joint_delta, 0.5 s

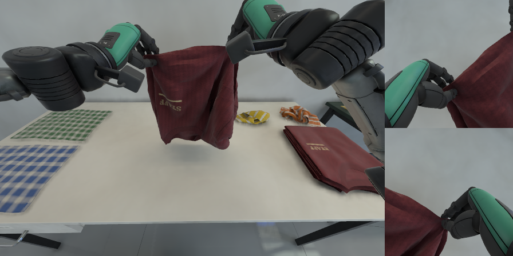R joints 69 43 -35 135 16 -74 51, 532 -98 1241, 82 17 -54, 53 11 84, 0, tips 16 39 123, 22 50 126, 3 45 125, -12 47 122, -28 49 109. L joints 145 64 -120 136 13 -50 99, 534 110 1204, 80 -25 -55, -52 16 -84, 2, tips 20 -43 123, 25 -61 126, 3 -59 126, -13 -54 123, -28 -55 109. Torso joints 225. Base. Head 0 31. Camera 157 3 1284, 77 0 -64, 0 -100 0

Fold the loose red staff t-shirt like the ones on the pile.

R500501501501501500500501t503531484i496478490m502492496r500500500l500500500 L500500500501500499500498t500469484i495521491m501511495r500501500l500501500 B499499500 E500500
